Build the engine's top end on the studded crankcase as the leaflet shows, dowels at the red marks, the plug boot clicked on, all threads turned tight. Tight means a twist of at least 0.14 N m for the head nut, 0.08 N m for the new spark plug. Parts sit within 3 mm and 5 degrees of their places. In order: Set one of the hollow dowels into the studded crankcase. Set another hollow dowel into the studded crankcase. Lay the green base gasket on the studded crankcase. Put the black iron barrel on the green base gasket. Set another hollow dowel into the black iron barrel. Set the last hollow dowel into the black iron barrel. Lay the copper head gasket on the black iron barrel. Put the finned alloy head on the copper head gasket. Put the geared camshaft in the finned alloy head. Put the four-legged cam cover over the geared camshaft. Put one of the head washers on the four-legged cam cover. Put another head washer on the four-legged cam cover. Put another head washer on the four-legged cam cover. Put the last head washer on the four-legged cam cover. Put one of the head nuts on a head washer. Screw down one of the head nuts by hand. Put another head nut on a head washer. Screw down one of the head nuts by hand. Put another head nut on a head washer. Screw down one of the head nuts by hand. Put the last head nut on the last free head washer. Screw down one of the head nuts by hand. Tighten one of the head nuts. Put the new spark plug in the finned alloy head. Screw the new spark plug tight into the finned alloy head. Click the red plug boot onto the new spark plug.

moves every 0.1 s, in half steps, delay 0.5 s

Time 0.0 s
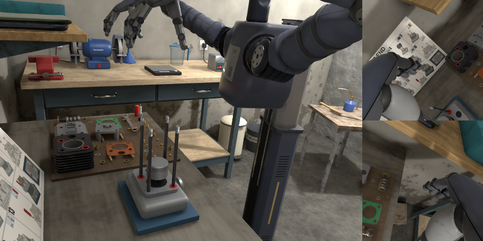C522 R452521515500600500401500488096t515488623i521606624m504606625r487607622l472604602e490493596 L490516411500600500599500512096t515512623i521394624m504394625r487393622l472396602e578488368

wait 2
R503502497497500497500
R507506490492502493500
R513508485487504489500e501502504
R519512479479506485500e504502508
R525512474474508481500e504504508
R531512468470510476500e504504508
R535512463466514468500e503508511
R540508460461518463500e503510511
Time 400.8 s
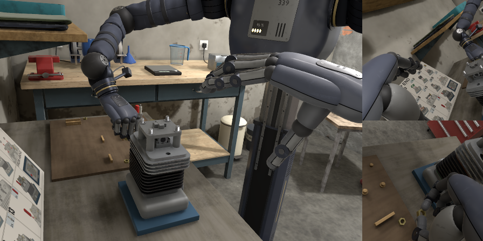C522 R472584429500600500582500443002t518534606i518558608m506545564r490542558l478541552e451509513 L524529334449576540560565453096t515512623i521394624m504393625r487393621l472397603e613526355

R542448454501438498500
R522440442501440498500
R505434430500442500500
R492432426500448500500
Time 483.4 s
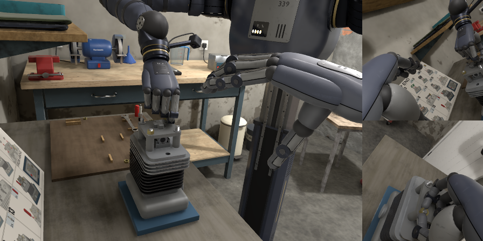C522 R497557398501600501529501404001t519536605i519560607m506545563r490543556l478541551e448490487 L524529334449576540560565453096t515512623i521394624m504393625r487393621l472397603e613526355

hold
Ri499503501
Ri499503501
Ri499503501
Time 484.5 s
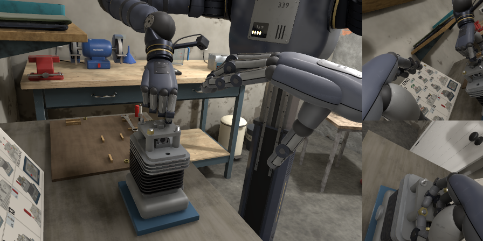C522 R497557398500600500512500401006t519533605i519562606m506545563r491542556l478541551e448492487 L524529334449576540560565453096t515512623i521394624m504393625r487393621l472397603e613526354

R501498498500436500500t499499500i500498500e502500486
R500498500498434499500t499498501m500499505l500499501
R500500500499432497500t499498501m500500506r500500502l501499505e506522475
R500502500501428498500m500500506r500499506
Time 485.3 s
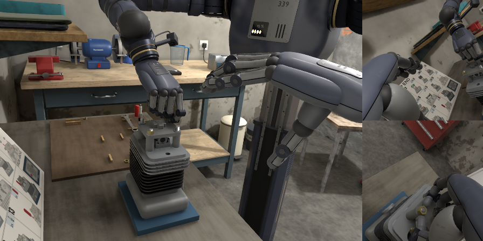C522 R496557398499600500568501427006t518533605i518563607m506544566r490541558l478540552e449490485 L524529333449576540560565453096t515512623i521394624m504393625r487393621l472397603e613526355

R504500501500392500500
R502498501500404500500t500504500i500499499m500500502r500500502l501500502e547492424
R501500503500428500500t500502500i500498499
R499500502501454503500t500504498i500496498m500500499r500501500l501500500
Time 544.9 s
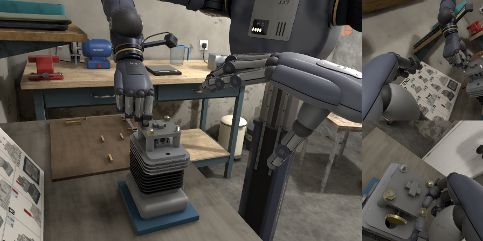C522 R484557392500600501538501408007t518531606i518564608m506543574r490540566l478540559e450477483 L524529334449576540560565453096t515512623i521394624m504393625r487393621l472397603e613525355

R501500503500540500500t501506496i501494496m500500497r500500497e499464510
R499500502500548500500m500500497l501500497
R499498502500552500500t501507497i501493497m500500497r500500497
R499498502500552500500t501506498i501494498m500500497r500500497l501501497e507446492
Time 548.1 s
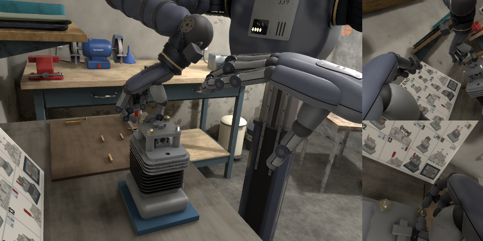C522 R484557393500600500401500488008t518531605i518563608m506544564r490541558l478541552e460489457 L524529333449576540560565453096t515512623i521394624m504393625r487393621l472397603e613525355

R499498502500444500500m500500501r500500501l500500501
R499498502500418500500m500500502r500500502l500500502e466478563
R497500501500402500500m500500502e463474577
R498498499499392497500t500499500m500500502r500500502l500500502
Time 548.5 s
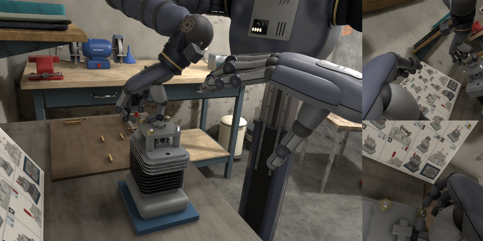C522 R484557393500600500401500486008t518531606i518563608m506544571r490540563l479539556e460489457 L524529333449576540560565453096t515512623i521394624m504393625r487393621l472397603e613525355

R498498499499390497500e472478583
R498500499498394499500e482466565
R499498497498410499500e492458537
R499498497499434497500
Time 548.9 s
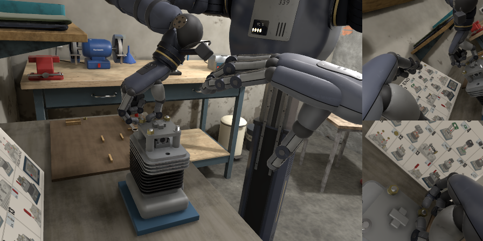C522 R484557393500600501419500442007t518531606i518563608m506544572r490540564l479539558e455486465 L524529333449576540560565453096t515512623i521394624m504393625r487393621l472397603e613525355

R501498498499448497500
R499500497500452500500
R499498497500452500500
R499498497500450500500e493536508
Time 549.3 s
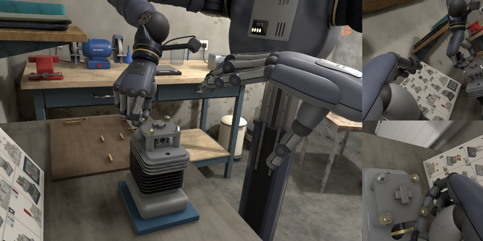C522 R484557393499600501485501401008t518531606i518563608m506543574r490540566l479539559e450480481 L523529334449576540560565453096t515512623i521394624m504393625r487393621l472397603e613525355

R501500498498448499500e488574519
R500502500499446497500e493586510 Le500500500
R500500500500448500500t500505500i500495500e500574500
R502500501500454500500
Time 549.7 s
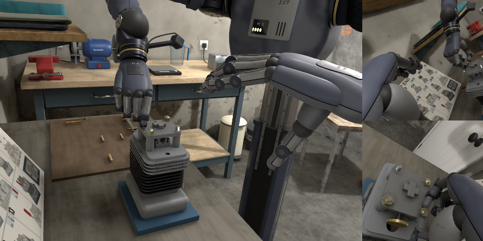C522 R484557392500600501525501403008t518531606i518563608m506543574r490540566l479539559e450473482 L524529333449576540560565453096t515512623i521394624m504393625r487393621l472397603e613525355

R503500499500470500500
R502500501500502500500t500498500i500499499
R501502504500530500500t500501498i501497498m500500499r500500499l500501499e495472511
R501500504499548502500t501505497i501495497m500500497r500500497l501501498
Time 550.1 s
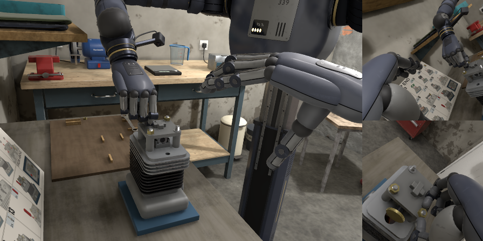C522 R484557392500600500556500417008t518530606i518563608m506543574r490540566l479539559e449486484 L524529334449576540560565453096t515512623i521394624m504393625r487393621l472397603e613525355

R499498504499556502500t501507496i502493496l501501497
R499498502500556500500t501505497i501493496m500500497r500500497e501446504
R499498504500556500500t501506498i501491496m500500497r500500497l500500498
R501498504500556500500m500500497r500500497l500500498
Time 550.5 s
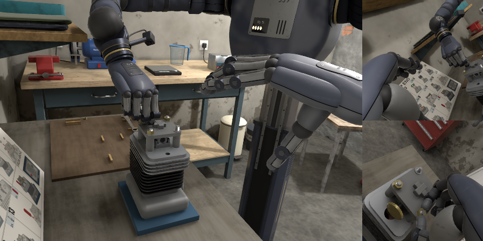C522 R484557392501600500568500426003t518533606i518559608m506543574r490540566l479539559e449492483 L523529333449576540560565453096t515512623i521394624m504393625r487393621l472397603e613524355

R501498504500556500500m500500497r500500497l500500498
R499500504499556502500m500500497r500500497l500501498
R499500504499568502500m500500497l500501498
R501500504499584502500t501505498i502492496m500500497r500501498l500501498e506524468
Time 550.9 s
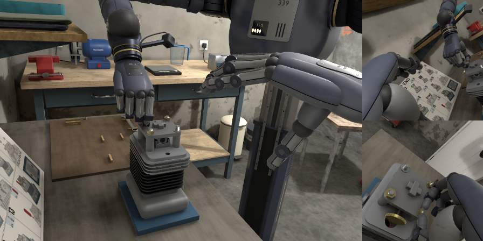C522 R484557392500600501533501406001t518535605i519559607m506544570r490540562l479540556e449482484 L524529333449576540560565453096t515512623i521394624m504393625r487393621l472397603e613525355

R501500503499598502500i502493496l500501498
R501500503499606502500t500504498i501493496m500501498e526522422
R501500503499608502500r499501499
R501500503499604502500t501504498m500501499e539522416
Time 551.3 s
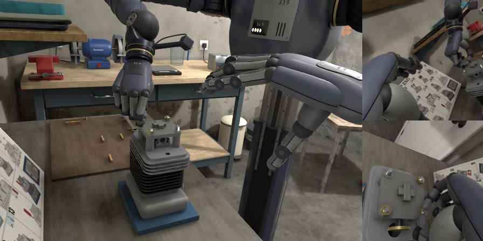C522 R484557392500600501491501400001t518535605i518558608m506544566r490540559l479540553e449480484 L524529333449576540560565453096t515512623i521394624m504393625r487393621l472397603e613525355

R501498503501588503500t501503499i501497499r500501500
R499498502502564501500t500501500i501500500m500499501r501500501
R499498502500532500500t500499500i500502500
R499498502500494500500t501498500i500503500r500499500
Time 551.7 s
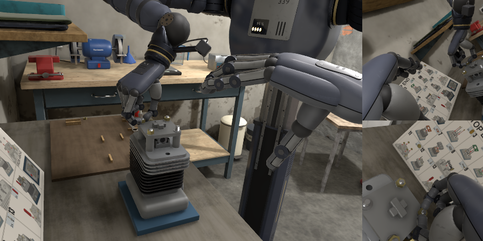C522 R484557393501600500426500432001t517535605i519558607m506544563r490541557l478542551e452486473 L523529334449576540560565453096t515512623i521394624m504393625r487393621l472397603e613525355

R497500501502460501500t501497501i500503500
R498500499500430500500i500502500e472476548
R500500500500410500500t500499500
R499500502500398500500i499501500m500500504r500500502l500499501e464476581
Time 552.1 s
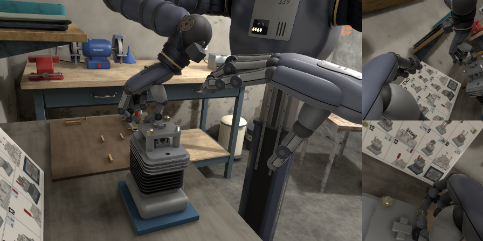C522 R484557393500600500401500483002t517534606i519559608m506544563r491541557l478542551e459490459 L524529333449576540560565453096t515512623i521394624m504393625r487393621l472397603e613525355

R499500502498392499500i499501500m500500506r500499506l500498505
R500498500499392497500m500500506e476474578
R500500500499402497500t500499500m500500506l500499503e489462549
R499498497498422499500r500500502l500500502
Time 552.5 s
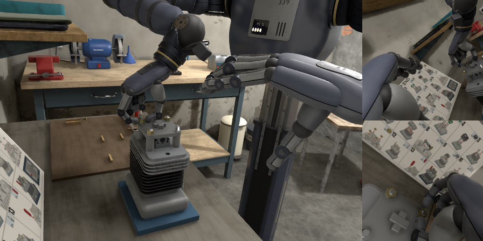C522 R484557393500600500414500449007t518531607i519562608m506544564r490541557l478542551e456488464 L524529333449576540560565453096t515512623i521394624m504393625r487393621l472397603e613525355

R501498496498438499500r500500502
R501498498499444497500l501500502
R498498499501448498500m500500501r500501502l501499503
R499498497500450500500
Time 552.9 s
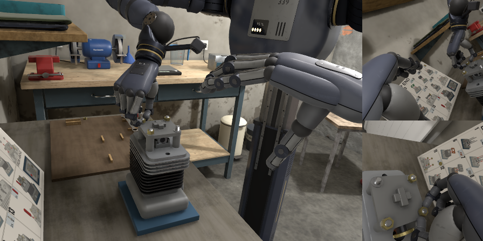C522 R484557393500600501475501403007t518531606i518563608m506543570r491540563l478540556e450483480 L523529334449576540560565453096t515512623i521394624m504393625r487393621l472397603e613525355

R501500498498448499500
R501500498498448499500e493560508
R501500498500452500500t500505500i501495500
R502500501500456500500
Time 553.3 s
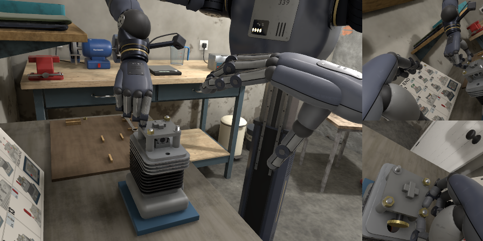C522 R484557392500600501522501402008t518530606i518563608m506543573r491540565l479539558e450476483 L524529333449576540560565453096t515512623i521394624m504393625r487393621l472397603e613525355

Ri500496500
R502500501500510500500t499500500i500499499
R501500503500536500500t500501499i501496498m500500499r499500499l500501499
R499500504500548500500t500504497i501494497m500500497r499500497l500500497e500454508
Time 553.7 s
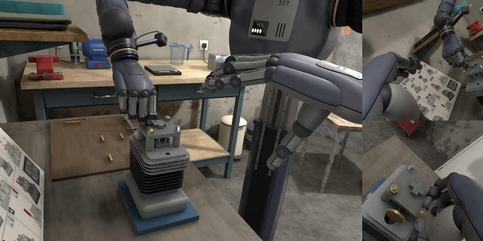C522 R484557392500600500552500415008t518530606i518563608m507543574r491540566l479539560e449482483 L524529333449576540560565453096t515512623i521394624m504393625r487393621l472397603e613526355

R499500504500552500500t501503498i501496498l501500497e501454504
R499502504500554500500i501495497m500500497r500500497l501501497e501474504
R499502504500556500500t501503499i501494497m500500497r500500497l501501497
R501500504500556500500t501504498i501493496m500500497
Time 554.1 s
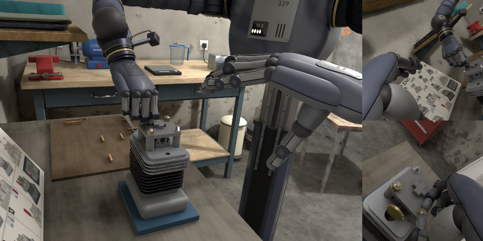C522 R484557392500600500564500423003t518534607i518560608m507543574r491540566l479539560e449486483 L523529333449576540560565453096t515512623i521394624m504393625r487393621l472397603e613526355

R501500504499556502500t501505498m500500497r500500497l500500498
R499500504499562502500i501492496m500500497l500500498
R499500504500580500500t501506498i501491496m500500497r500501497l500500498
R501500504500596500500m500500497l500501498e514530450
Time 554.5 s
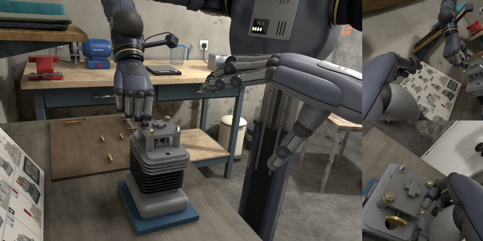C522 R484557392500600500526500404002t517535605i519559607m507543570r490540562l479540556e449479484 L524529333449576540560565453096t515512623i521394624m504393625r487393621l472397603e613525355

R501500503499604502500i502491496r500501498
R501500503501608503500i502490495m500501498r500501498l500501499e531522415
R499500502501604503500t501507497l500501499
R499500502501594503500t501505498i501493497e538522424
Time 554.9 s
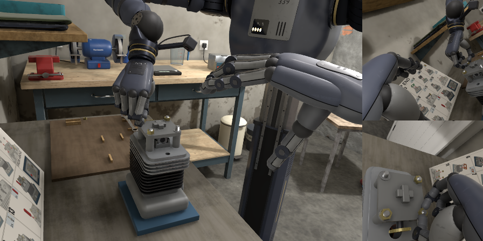C522 R484557392501600501481501402001t518535605i518559608m507543566r490540559l479540553e449481483 L524529333449576540560565453096t515512623i521394624m504393625r487393621l472397603e613525355

R499500502501572503500t500502499i500498499r500500501
R499500502502548501500t500500499i500501500m500499501l500499501
R499500502502524501500t500498500i499503500
Rt501496502i500504500
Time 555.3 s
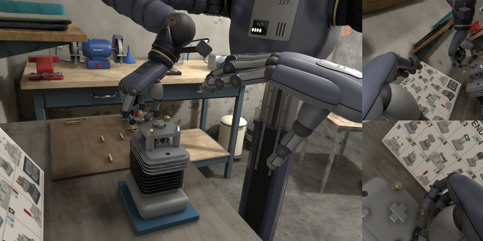C522 R484557393501600500418501443002t517535606i519558608m507544563r490542557l478541551e453487470 L524529333449576540560565453096t515512623i521394624m504393625r487393621l472397603e613525355

Rt501496501i500504500
R499500502500500500500t500497500
Rt500500499i500502500m500500502r500499501l501500501
Rm500500505r500500503
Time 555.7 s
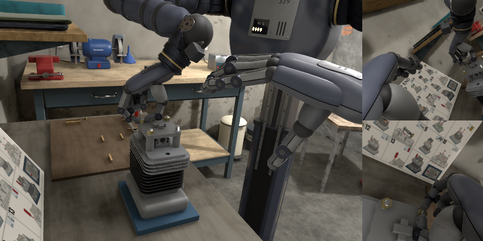C522 R484557393500600500401500487002t517534605i519559608m507544564r490542557l478541551e459491458 L524529333449576540560565453096t515512623i521394624m504393625r487393621l472397603e613525355

Ri499500499m500500506r500500504l501499505
R500500500t500499500m500500506r500499503
Rr500500502
Rr500500502l500500502
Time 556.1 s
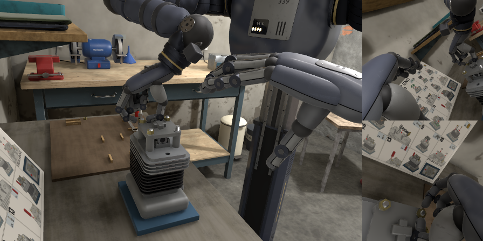C522 R484557393500600500401500488009t518530606i519563608m507543564r490542557l478541552e460492457 L523529334449576540560565453096t515512623i521394624m504393625r487393621l472397603e613525355

R500500500500498500500m500500503r500500504l500499503
R500500500500484500500t500503499i500498499m500500501l500500502
R500500500500464500500t501506498i501495498m500500498r500500499l500500499e485482522
R499500502500438500500t500508497i501493497l501500497
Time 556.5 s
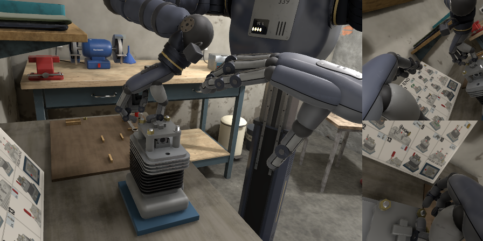C522 R484557393500600500401500488008t518530606i518564607m507543571r490541561l479540556e460492457 L524529334449576540560565453096t515512623i521394624m504393625r487393621l472397603e613525355

R499498502498414499500t500499501i500501501m500500502r500500501l500500501
R497498501498398499500t499496502i499504502m500500502l500500502e462476582
R498500499500392500500t499495503i499504502m500500502
R498500499501392498500t500498501m499501501e473476580 Le500500500
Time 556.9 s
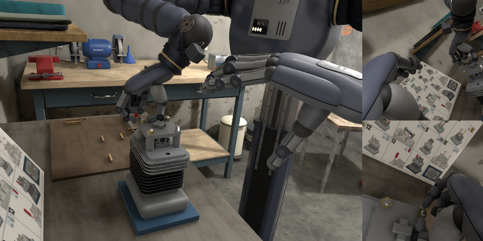C522 R484557393500600500401500483008t518530606i518563607m507543574r490541565l479539559e459491458 L524529333449576540560565453096t515512623i521394624m504393625r487393621l472397603e613525355

R500500500499396497500e486464558
R499500497499414497500
R499498497499434497500e501464511
R499498497498446499500
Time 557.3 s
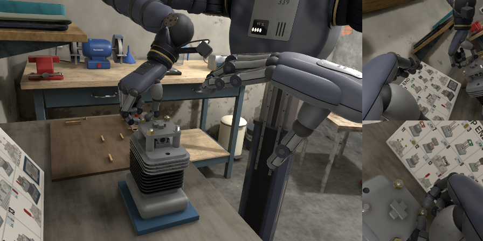C522 R484557393500600501435500424007t517531606i518563607m507543573r490541565l478539559e453487471 L524529334449576540560565453096t515512623i521394624m504393625r487393621l472397603e613525355

R501500498498448499500i500499500
R499500497500448500500e498512499
R497500497500448500500e494544506
R500502500500448500500e494566505
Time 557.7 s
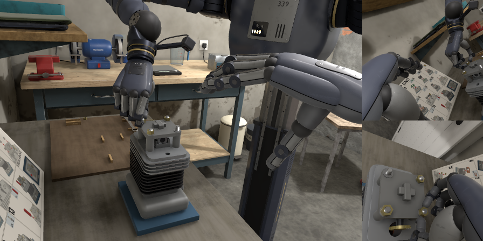C522 R484557393500600501500501400008t518530606i518564608m506544574r490541566l478539559e449480483 L524529334449576540560565453096t515512623i521394624m504393625r487393621l472397603e613526355

R503500499498446499500t500502500i500497500e497572501 Le500502500
R503498499498450499500t500505500i501495500
R502500501500458500500
R502500501500486500500
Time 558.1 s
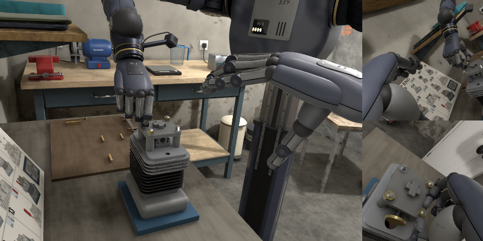C522 R484557392500600500538501408008t518530606i518564608m506544574r490541566l478539559e450477483 L524529333449576540560565453096t515512623i521394624m504393625r487393621l472397603e613525355

R501502503500518500500t500498500i500498499
R501502504500542500500t500501498i500496498m500500499r500500499l501500499e495468515
R501500504502554501500t501505496i501493496m501500497r500500497l501500497
R499500504500560500500t501507496
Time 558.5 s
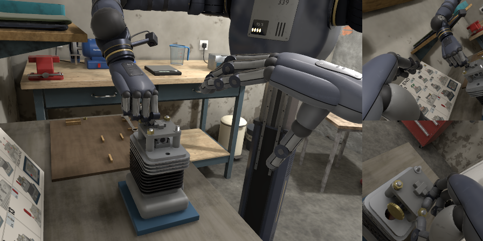C522 R484557392500600500567500425005t518532606i518562608m506544574r490541566l478539559e449490483 L523529334449576540560565453096t515512623i521394624m504393625r487393621l472397603e613525355

R499500504499560502500i501492496m500500497r500500497l501500497e501450503
R499500504500556500500t501507497i502491496m500500497r500500497l500500498e503460497
R499500504500552500500t501507498m500500497l500500498
R501500504500552500500m500500497r500500497l500500498
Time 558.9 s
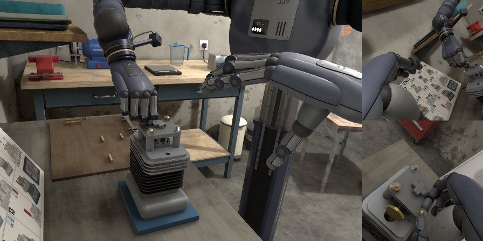C522 R484557392500600500561500420004t517533606i518560608m506544574r490541565l479539559e449488484 L523529333449576540560565453096t515512623i521394624m504393625r487393621l472397603e613525355

R501500504500560500500m500500497l500501498
R501500504499576502500m500500497r500501497l500501498e506526475
R501500503499590502500m500500497l500501498
R501500503500600500500m500500497e521524433
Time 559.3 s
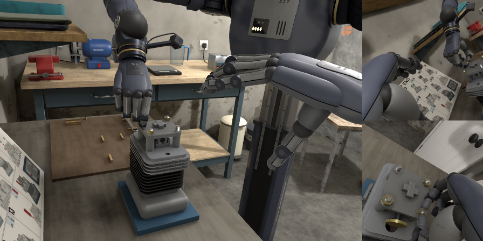C522 R484557392500600501517500401002t518535605i519559608m506544569r490540561l479539555e449478484 L524529333449576540560565453096t515512623i521394624m504393625r487393621l472397603e613525355

R501500503500608500500t501506497m500501498r499501499l500501499
R501500503501606503500e539522409
R502500501501598503500t501505498i501493497
R500500500502576501500t500502499i500498499e534516439
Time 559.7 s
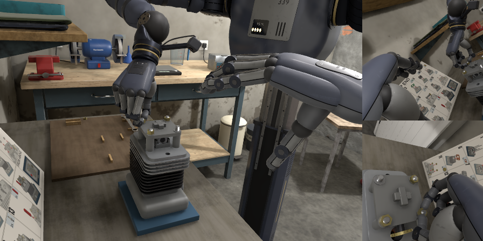C522 R484557393500600500467500406001t518535606i519559608m507544566r491541558l479540553e449482482 L523529334449576540560565453096t515512623i521394624m504393625r487393621l472397603e613525355

R500500500502550501500t500501500i500501500m500499500r501499500l500499500
R499500502502514501500t500498500i500503500
R499500502500478500500t500497500i500504500
R497500501500444500500
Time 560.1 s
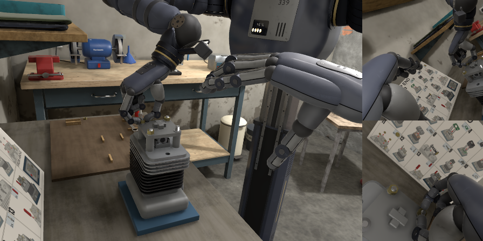C522 R484557393500600500410500456002t518534606i519559608m507545563r490542557l478541551e455487466 L524529333449576540560565453096t515512623i521394624m504393625r487393621l472397603e613525355

R499500502500418500500e469478557
R499500502500402500500i499501499m500500505r499500503l500500503
R500500500501394498500m500499507r499499504l501499503e464480587
R498500499501392498500m500500508r499501505l501499506e472478581
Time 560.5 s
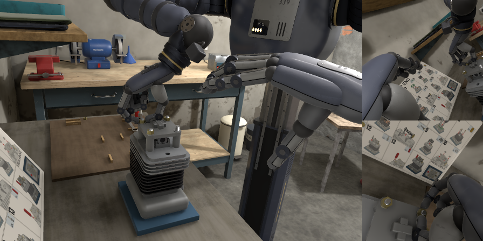C522 R484557393500600500402500481005t518533606i519561609m507544563r491541557l478541551e459490458 L524529333449576540560565453096t515512623i521394624m504393625r487393621l472397603e613525355

R500500500500394500500r500500505e483462562
R503498499498410499500
R507498498499432497500i500497499e500462515
R511498499499444497500i501496499
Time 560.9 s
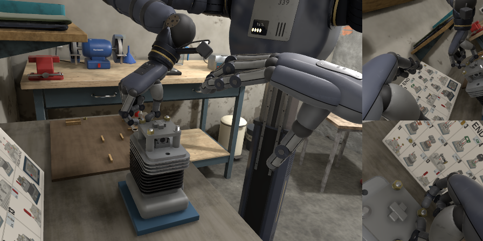C522 R484557393500600500425500434007t518531606i519563608m507544564r491541557l478540552e453486470 L524529333449576540560565453096t515512623i521394624m504393625r487393621l472397603e613525355

R513498500499446497500
R515498500501446498500i501495498
R516498501500446500500i501495498e495534503
R520498502498446499500i501495497e491572508
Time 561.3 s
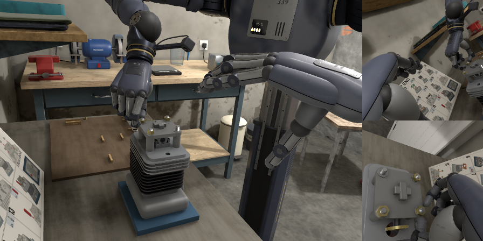C522 R482557393499600501495501400009t518531606i517566609m507544572r490541564l479539558e449480483 L523529334449576540560564453096t515512623i521394624m504393625r487393621l472397603e613525355

R522498505499448497500t500502500i501493498m500500502r500500502l500500502e494576506
R525498508501450498500t500504500e500558494 Le499504502
R526498510503458499500i501494499l500500501
R527498513503482499500
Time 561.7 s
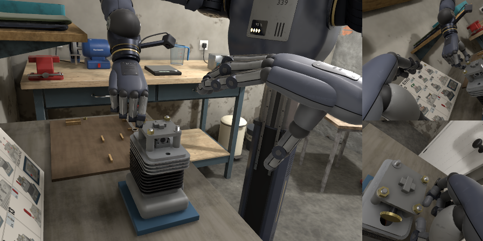C522 R481557392499600500533501406009t518531606i517565609m507544572r490541564l479539558e450474483 L523529333449576540560564453096t515512623i521394624m504393625r487393621l472397603e613525355

R526500517503510499500t500502500
R526500519503534499500t500498500
R524500518501550498500t500501499i501494497m500500499r500500499l500500499
R522500517501556498500t500504497i502490495m500500497r500500497l501500497
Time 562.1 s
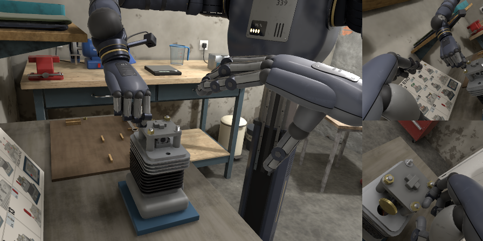C522 R481557390499600499563500423005t518533606i518562609m507543574r490541566l479539560e449488484 L522529333449576540560564453096t515512623i521394624m504393625r487393621l472397603e613526355

R521500515503556499500t501507496i503488493e498492508
R519502512503556499500m500500497r500500497l501501497e497528510 Le503496499
R520502510501560498500t501504498i502488493m500500497r500500497l501500498e500554508 Le501502496
R520500510500574500500m500500497r500500497l500500498e505558491
